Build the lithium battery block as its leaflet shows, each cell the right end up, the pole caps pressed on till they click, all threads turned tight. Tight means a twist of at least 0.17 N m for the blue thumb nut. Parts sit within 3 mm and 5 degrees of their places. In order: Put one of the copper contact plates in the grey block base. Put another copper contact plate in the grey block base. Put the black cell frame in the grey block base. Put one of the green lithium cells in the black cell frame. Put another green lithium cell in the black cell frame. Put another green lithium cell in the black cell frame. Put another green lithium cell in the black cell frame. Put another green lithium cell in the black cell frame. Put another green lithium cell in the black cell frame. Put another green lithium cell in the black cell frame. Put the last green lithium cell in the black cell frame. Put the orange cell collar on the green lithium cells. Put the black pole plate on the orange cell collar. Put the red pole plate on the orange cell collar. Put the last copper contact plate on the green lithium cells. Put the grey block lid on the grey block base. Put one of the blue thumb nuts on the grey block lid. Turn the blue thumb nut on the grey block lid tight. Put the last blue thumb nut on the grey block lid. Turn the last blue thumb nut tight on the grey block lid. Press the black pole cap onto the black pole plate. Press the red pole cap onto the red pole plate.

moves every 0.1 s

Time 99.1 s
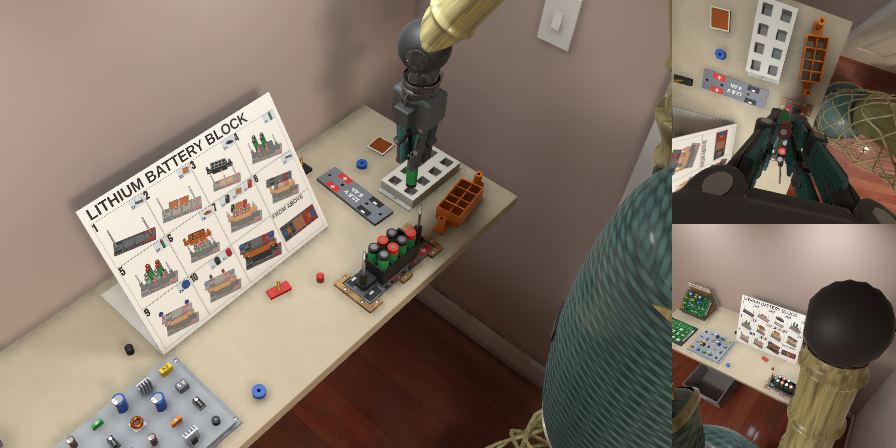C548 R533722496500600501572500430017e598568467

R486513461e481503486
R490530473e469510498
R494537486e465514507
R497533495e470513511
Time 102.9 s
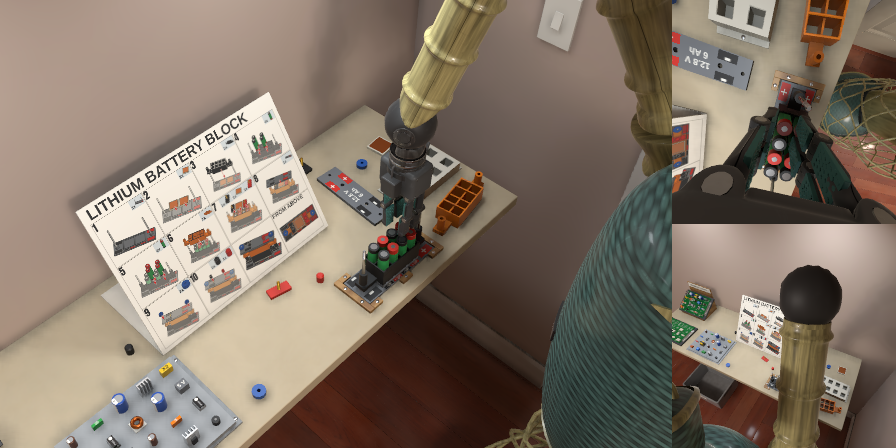C548 R528748484499600500571500430026e572579468

R509472507500499500500e532484499
R517475515500497500515e535485504
R524489522500496499500e527492513
R529503526500496499511e517499521
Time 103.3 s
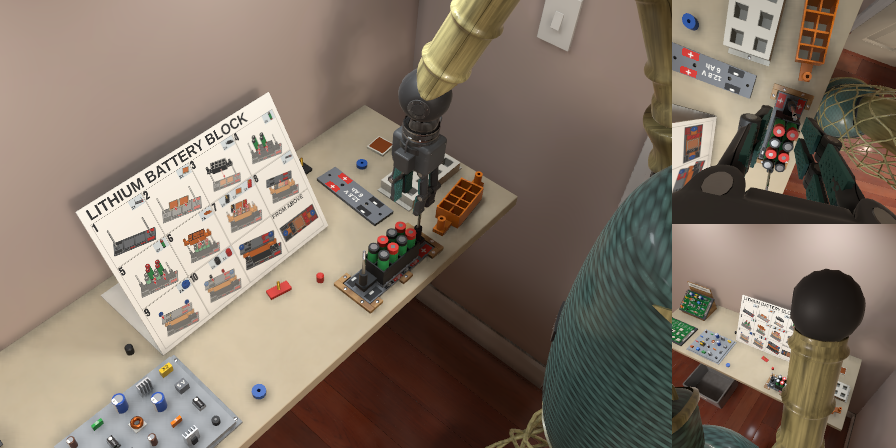C548 R535739489499600500574501432041e585573471

R533513529500496499500e510504528
R537517532501495499512e509506531
R539518534501495500500e508508531
R537518532500495500508e508509529
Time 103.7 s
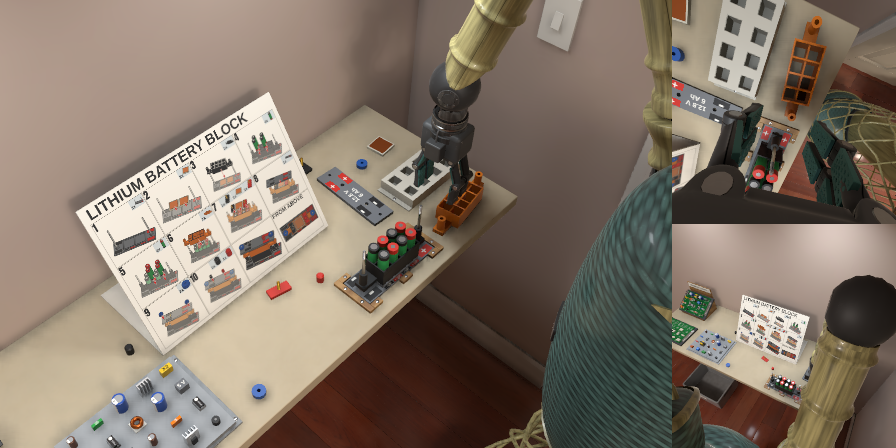C548 R550745503499600499578500437064e590576485

R531518527501496499500e503510527
R525519522501497499500e497511523
R517521514501498499500e488513518
R509521508e482514513
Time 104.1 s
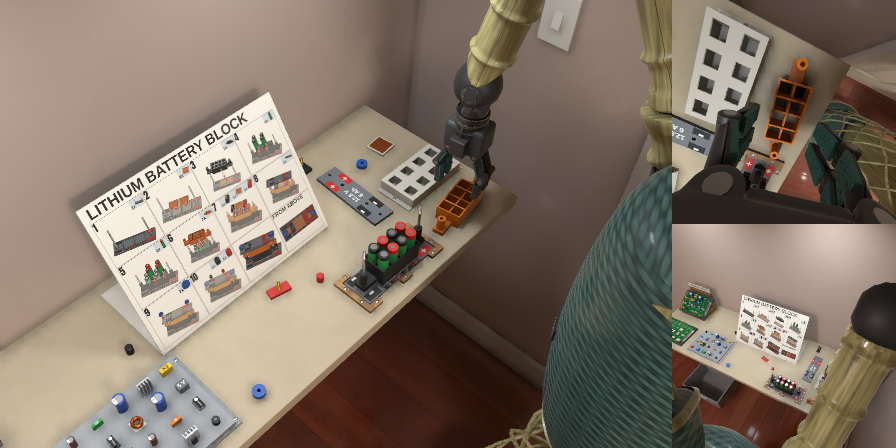C548 R561754513499600499581500441071e591581497

R503515503e483510507
R501508500e489506503
R501503499e494502500
Re498501499
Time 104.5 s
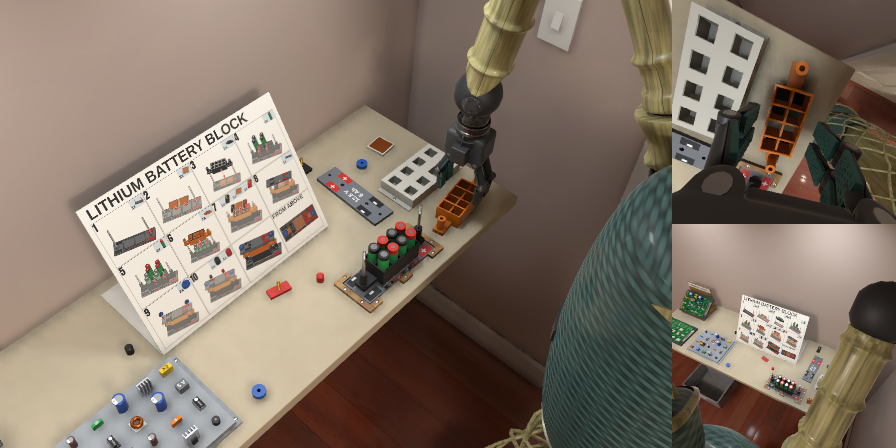C548 R562758514500600500581500441071e586584499

hold
hold
hold
R499508499500499500500
R499517499
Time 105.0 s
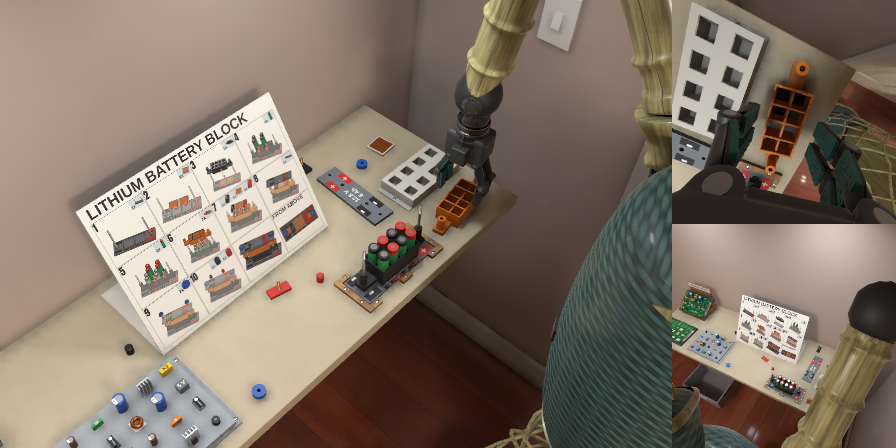C548 R562760514500600500581500442071e585585499

R499520500
R500517500
R501511499
R500506499
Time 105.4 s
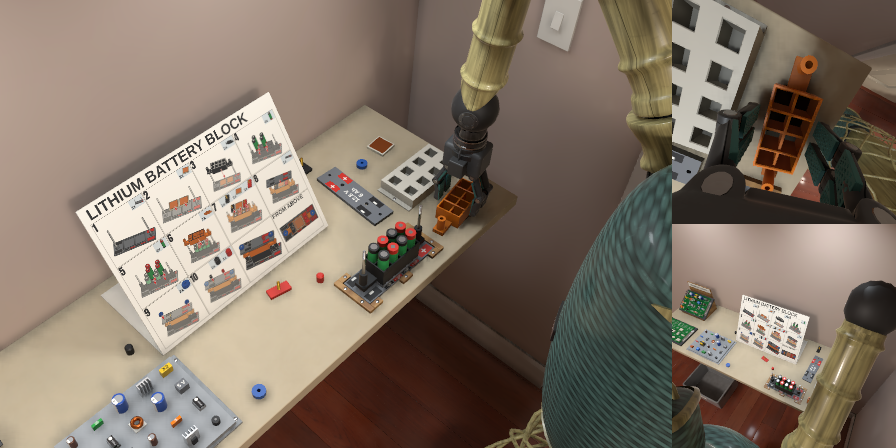C548 R562767514500600500582500442071e577591503

R499503500
hold
hold
R501499499500500500471
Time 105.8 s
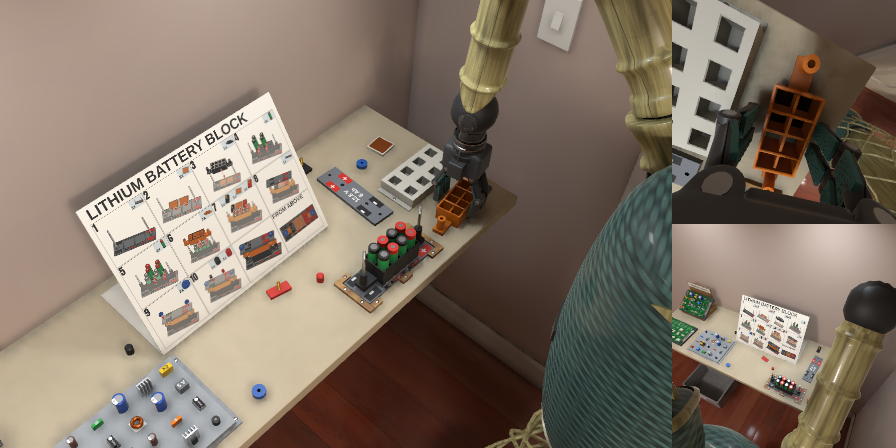C548 R562768514500600500582500442071e576591503

hold
R500500500
hold
R500498500
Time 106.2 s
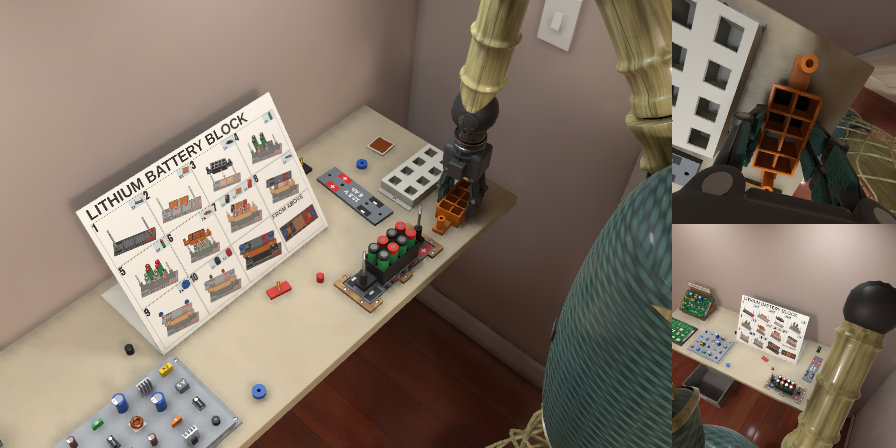C548 R562768514500600500582500442053e576591503

R500489500
R500476499
R500461499
R499451498
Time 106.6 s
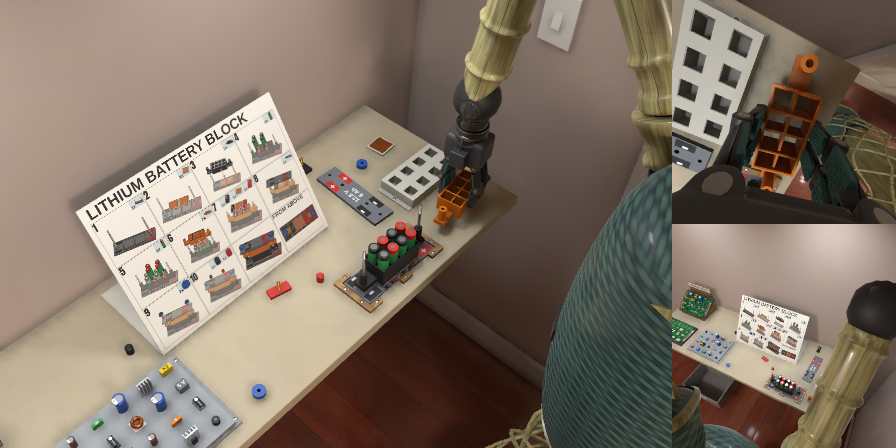C548 R562758514500600500582500442053e586584498

R495448495
R490451491500501500500e544473469
R480459483500503500500
R471468476500503500500
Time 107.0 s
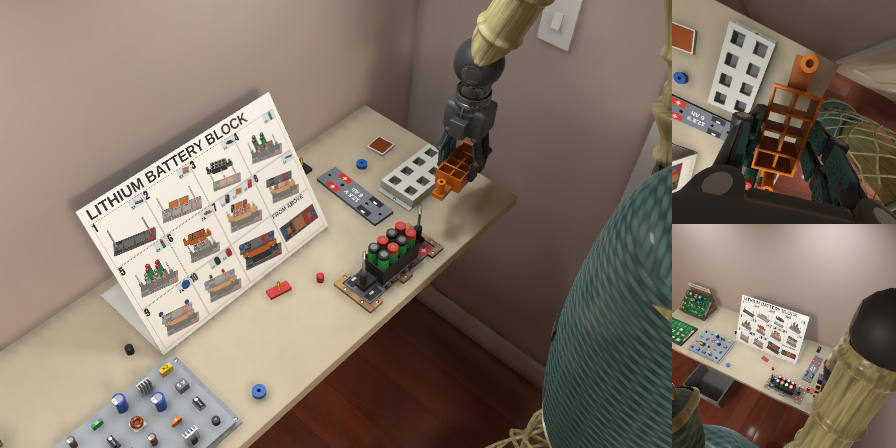C548 R557738510499600501580501440053e603572485

R463480470500504500500
R459488466499504500500
R458493465499504500500e478500479
R459495466499505500500e478502480
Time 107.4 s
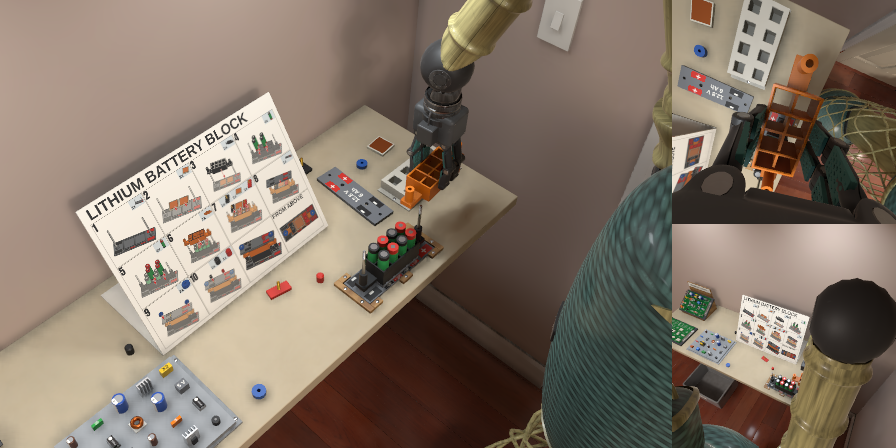C548 R541731496500600501577500436053e597569471

R460495466499505501500e478502479
R462496467499504501500e479503479
R466499472500503501500e479504483
R473504477500503501500
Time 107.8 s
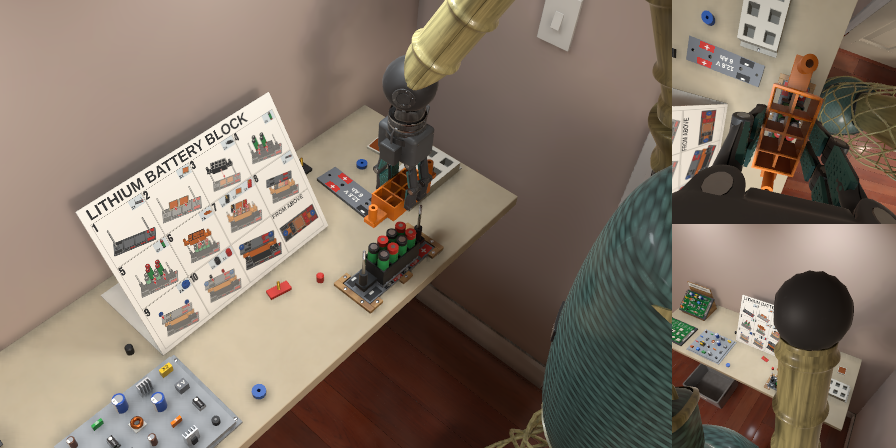C548 R526729483500600501573501431053e587571461

R482511485
R490517491499501500500
R495515495
R498508499
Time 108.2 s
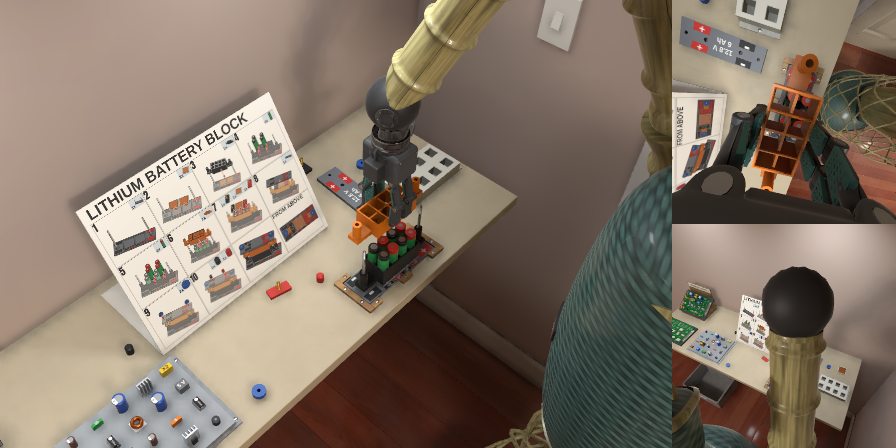C548 R521735478500600500571500430053e579574459

R500503499
hold
hold
hold
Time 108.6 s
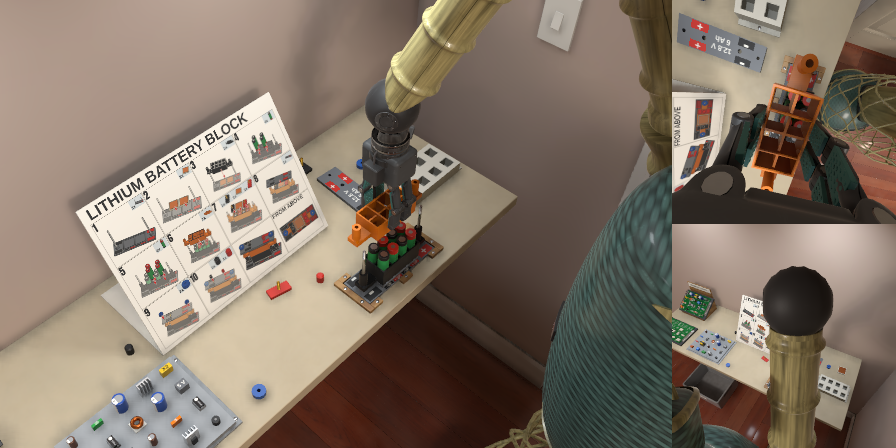C548 R521736478500600500571500430053e578574460

hold
R505501495
R509503490
R508504491499500500500
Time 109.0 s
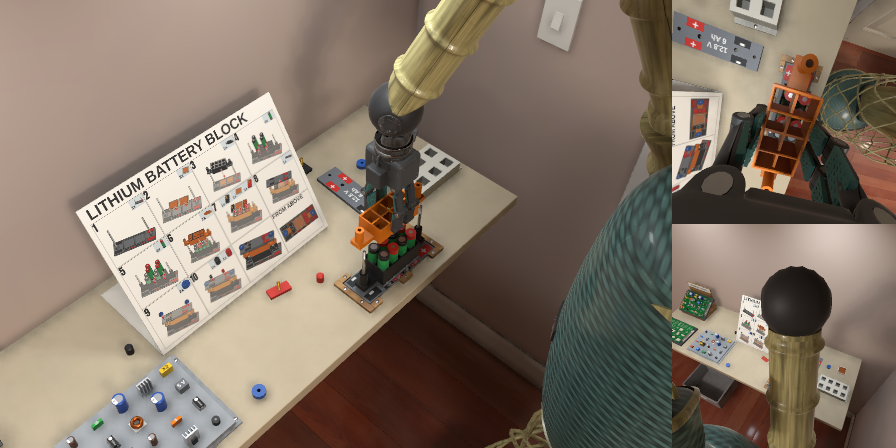C548 R522737476500600500571500430053e578574458

R506505494499500499500
R503507498
R500507499
R499505499
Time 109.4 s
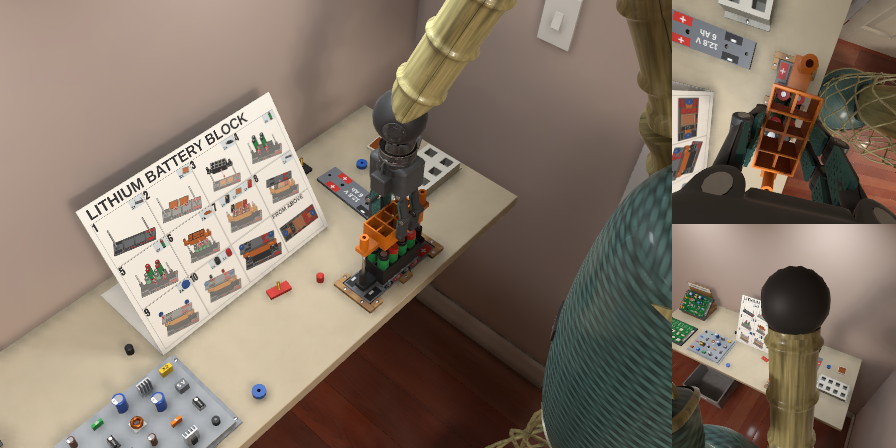C548 R524739475501600499571499430053e576575459

R500503499
R500502500
hold
hold
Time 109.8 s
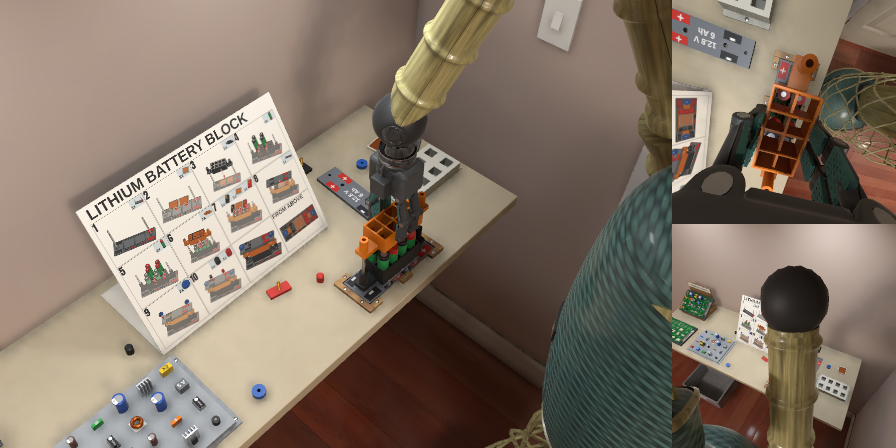C548 R524740474501600499571499430053e575575459

hold
R500507500
R500515500
R500517500
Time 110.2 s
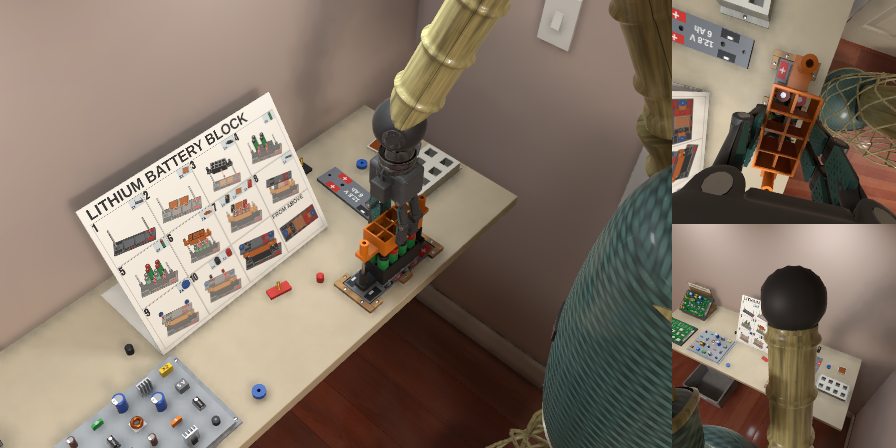C548 R524742474501600499571499430053e572577460

R500513500
R500507499
R500504499
R500502500
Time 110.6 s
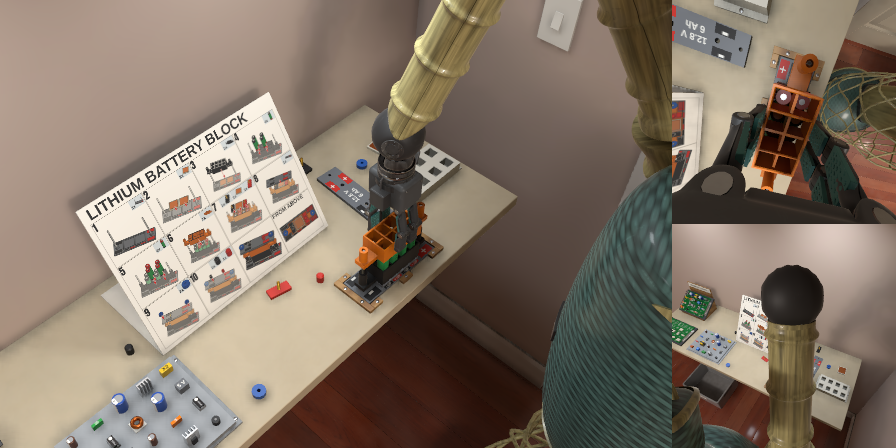C548 R524748474501600500571499430053e568579461

hold
hold
R500506500
R500512500
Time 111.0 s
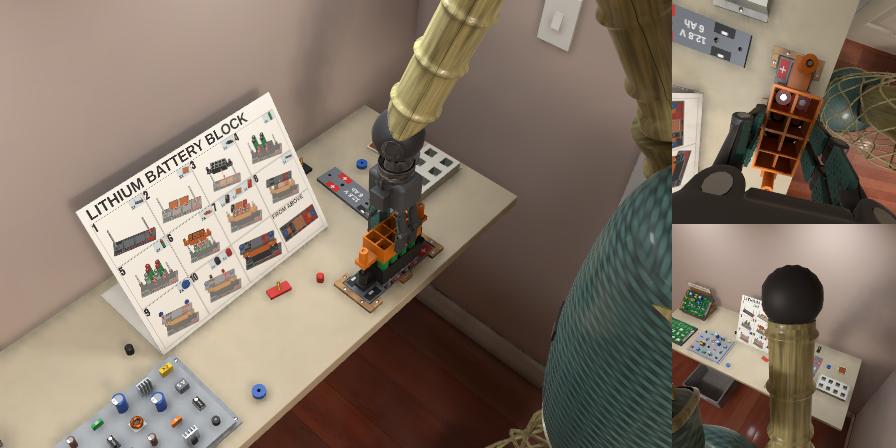C548 R524749474501600499571499430053e567580461

R500513500
R500510500
R500507500
R500504500
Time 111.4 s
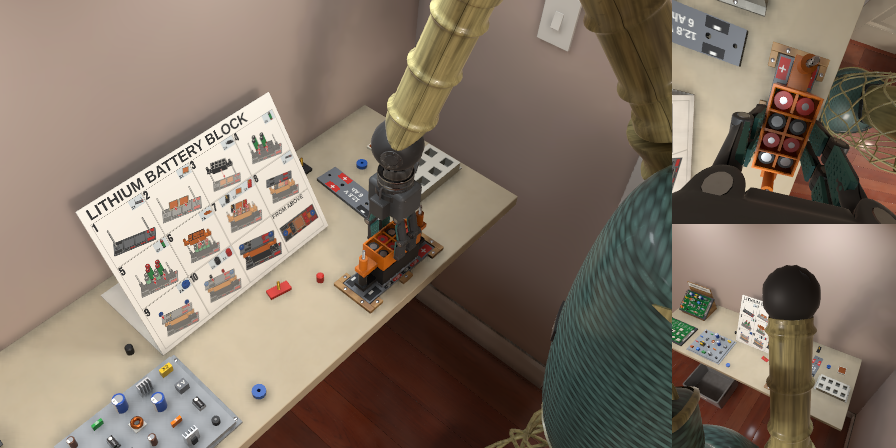C548 R524754474501600499571499430053e563583463

hold
R500500499500499500511
hold
R500500500500500500500
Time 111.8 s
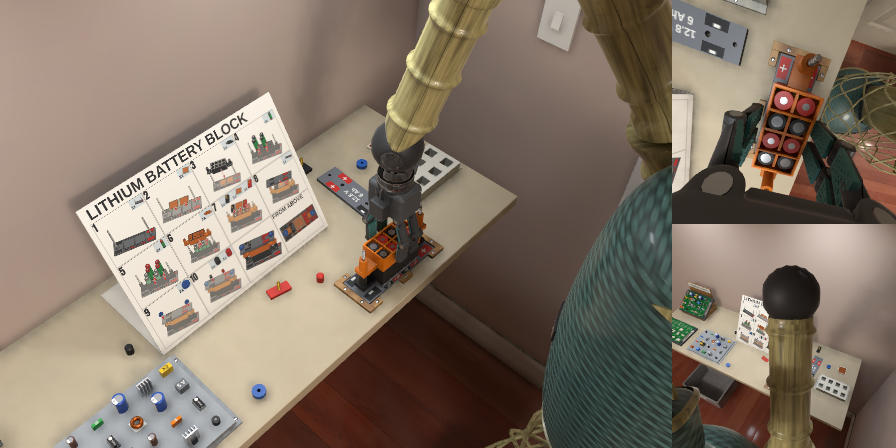C548 R524754474501600499572499430064e562583463

hold
R500498500
R500488500e512493499
R500477500e522486497
